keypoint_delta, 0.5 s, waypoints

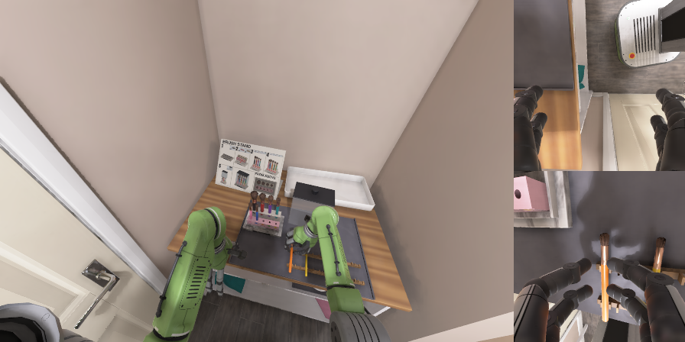R 158 731 380, -31 95 8, 92 32 -22, 17, tips 19 -16 147, 18 17 147, -18 16 147, -18 -16 146. L -110 619 254, 5 100 3, -26 4 -96, 126, tips 18 74 147, 18 -74 147, -18 -74 147, -18 74 147. Base. Camera 1606, 0 62 78, 100 0 0

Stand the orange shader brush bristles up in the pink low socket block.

R500523500t500500500i500500500m500500500r500501500 L500500500500500501500500501 B500500500
